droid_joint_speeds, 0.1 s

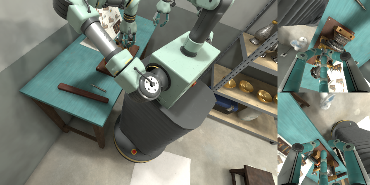R joints 110 66 -88 119 -120 131 48, 385 -338 1030, 0 0 -100, -76 65 0, 28, tips 0 -22 147, 19 11 147, -19 11 147. L joints 116 12 -98 113 -95 93 151, 368 -18 1006, 0 -1 -100, 13 99 -1, 10, tips 0 12 146, 13 -8 147, -10 -6 146. Torso joints 306. Base. Camera -83 478 1522, 27 -50 -83, -71 -68 18

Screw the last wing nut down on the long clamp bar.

[0.00, 0.00, 0.00, 0.00, 0.00, 0.00, 0.00, 0.81, 0.000, 0.000, 0.000, 0.000, 0.000, 0.000, 0.000, 0.000, 0.000, -0.06, -0.01, -0.01, -0.04, 0.01, -0.02, -0.02, 1.00, 0.000, 0.000, 0.000, 0.000, 0.000, 0.000, 0.000, 0.000, 0.000, 0.000, 0.000, 0.000, 0.00]
